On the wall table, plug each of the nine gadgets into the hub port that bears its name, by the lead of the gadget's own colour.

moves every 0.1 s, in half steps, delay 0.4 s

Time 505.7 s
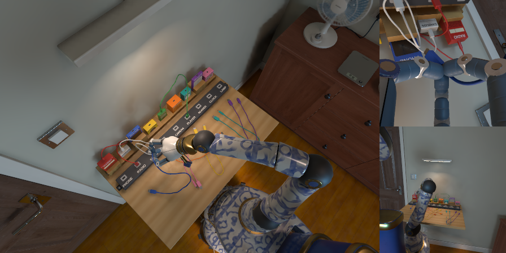C567 R468715312424564511437433461000t500493631i508503633m492503634e590661276

R469494529487538507500e465502502
R471496530487536507500t500517486i474487472m527486471e471506519
R469498529489534506500e468508522
R469500529489536506500i473486471m528486470
R458502540485544507500
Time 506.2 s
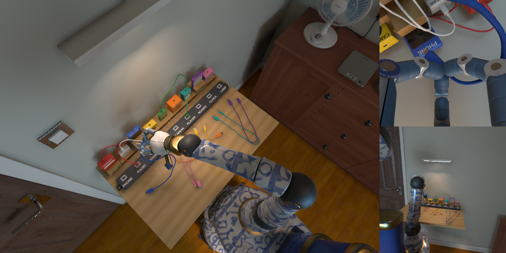C567 R460714321428563529433426495000t500493631i508503634m492503634e577659266

R447504552482552510500
R447508552487542507500
R460512539493524504500
R479510522497510503500
R492506509500504500500
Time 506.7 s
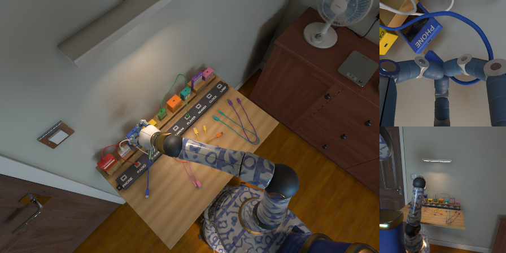C567 R450713332438563547445423532000t500493631i508503634m492503634e564663275

hold
hold
R504514496499494504500
R505524491499490507500
R506526494
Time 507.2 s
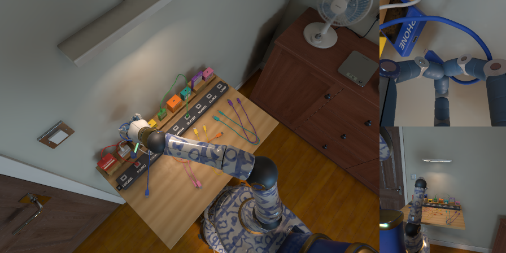C567 R444715338443564551451423540000t500493631i508503634m492503634e557666279

R501520499
R499514504
R497508509
R497504509
R499504507
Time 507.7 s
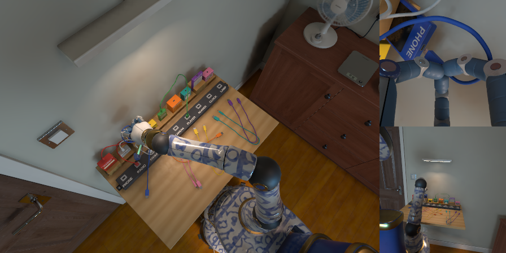C567 R445720337439562549451422539000t500493631i508503634m492503634e558665279

R499506504
R499508501t500518485i473486470m528485469
R500508500
R501510499
hold
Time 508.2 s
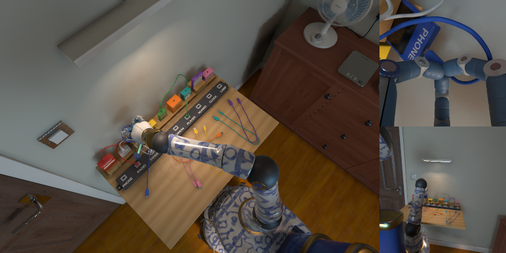C567 R444721339439562549451422539000t500494631i508503634m492503634e557666280

hold
hold
hold
hold
hold
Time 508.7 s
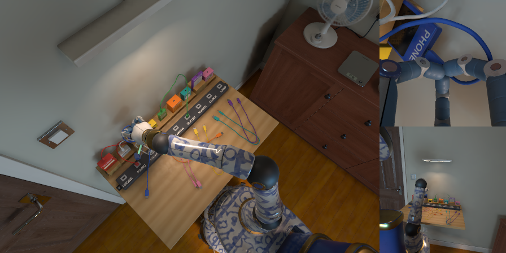C567 R445722338438562549451421538000t500494631i508504634m492504634e557666279

hold
hold
R499508501
R497512500
R497516500
R499518501
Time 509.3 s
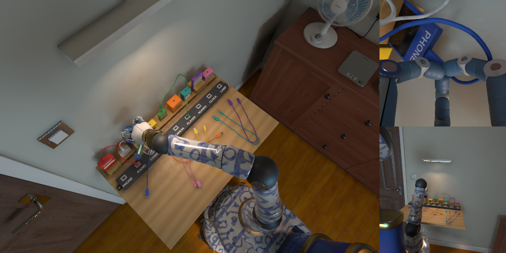C567 R444722338438562549451422539000t500494631i508504634m492504634e557666280

R500518500499500499500
R500518503
Rm529483468
hold
R497516503
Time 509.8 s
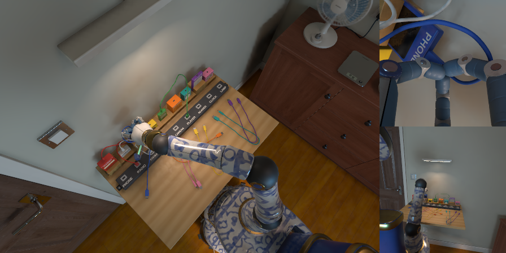C567 R444723338438561549452421538000t500495631i508505634m492505634e557666279

R499506501
R500496500
R500494500t500517485i472484469
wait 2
R501498499t500518484i472485468
Ri472485469
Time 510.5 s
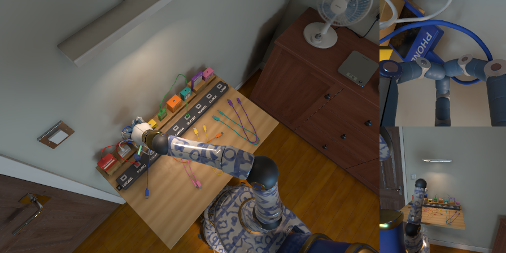C567 R444723338439562549451422539000t500495631i508504634m492504635e557666279

R500500500t500509490i481490478m520489478
R500502500t500493498i500501492m500500492
Rt500480501i514509497m485509497
R504500496t500479503i517512499m482512499
R518492476497500500500i519512502m482512502
R533488451493502499500i512507501m492505501
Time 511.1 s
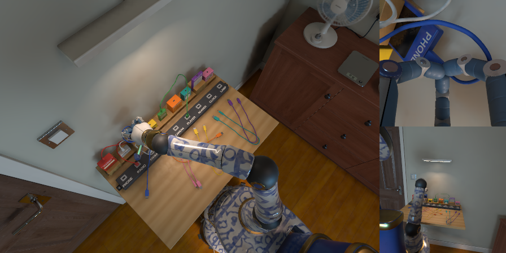C567 R444723338439562548451422539000t500493630i508503633m492503633e557666279

R541498426469506492500t500498500i507504501
R539518404442510483500i502501500e524496507
R530536399422516475500t500500499i498499500
R523544400416520469500i497498500
R515552406414524462500i497498500
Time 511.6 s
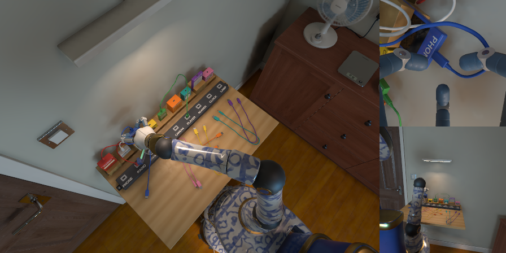C567 R450722328441567544451426547043t500472633i527516632m475514632e562663274

R514558413417526454500
R511566416423526448500
R510572418428526445500
R508576428439524448500
R506576442455518454500
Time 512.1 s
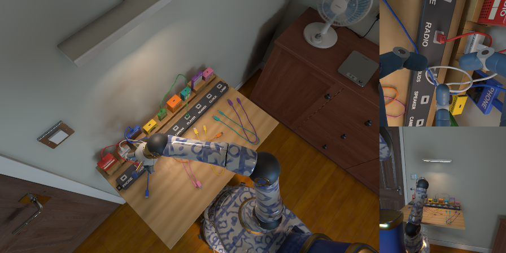C567 R457734302468595493454491588041t500472632i525514632m475514632e555670286

R503564462471510469500e455556532
R502550477484506482500
R501528493
R501510499
hold
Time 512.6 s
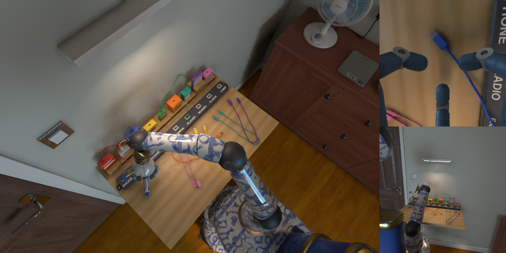C567 R459753284501588452478547586040t500472632i525514632m475514632e538686298

hold
R491494495506488508500t500502500i498499500m502499500
R486492489516474518500t500505500i496498500m504498500
R487496485529454528500
R493502487540438536500t500504500i496498500m504498500
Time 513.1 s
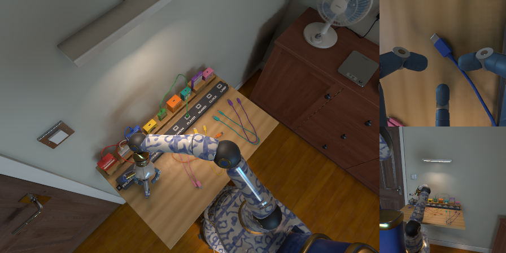C567 R460756283503586450481550585040t500472632i525514632m475514632e536688299

R494508489546428536500t500503500i496498500m504498500
R496510490549424530500i496498500m504498500
R497510492546430522500t500499500i499500500m501499500e512474470
R500510494540440513500t500504498i493496497m506496497e509480476
R500516497528458508500t500501500i499499500m501499500
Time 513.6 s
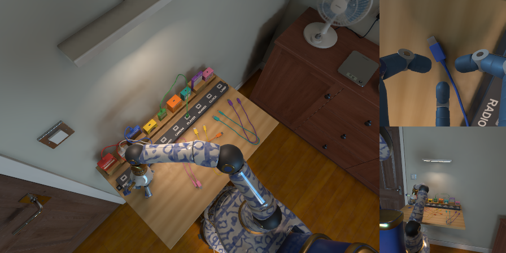C567 R457757281497597475436517575030t500478632i520512632m480512632e538681292

R497520497516474504500t500504498i494496497m505497497
R499524499507488501500t500509495i488493492m512493492
R500524500t500500501i502501502m498501502
R500520500i505503503
R503512500
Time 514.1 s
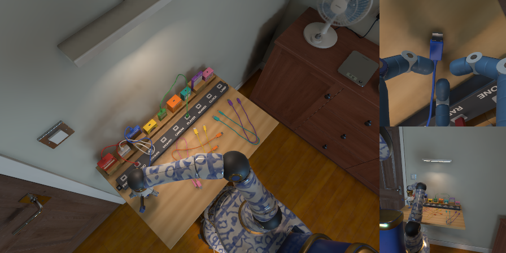C567 R456761280490600503408490538021t500480632i515509631m484509631e540677286

R515508495t500495503
R528508491t500494505
R536506485t500493506
R535502487t500493507
R520486494t500498501
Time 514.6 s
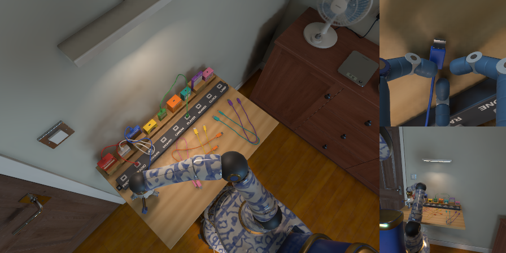C567 R457764280490599504407490536020t500485628i517510632m483510633e540677286

R504476501t500501499
R497482503
hold
R500498500
hold
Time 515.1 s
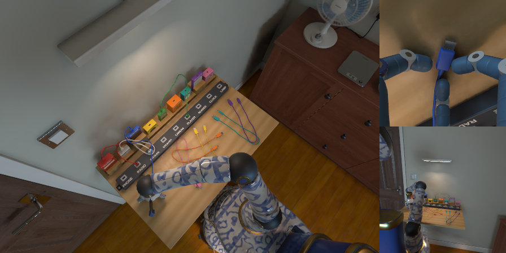C567 R463763278490599504407490536025t500478634i517510632m482510633e545673284

R501498501500502500500t500497500i503501501m498501500
R502492504493512499500t500492500i507504501m494504500
R503486508483526498500t500493500
R504488510470546494500i505503500
R503492508460562490500
R500496508456570483500e494526541
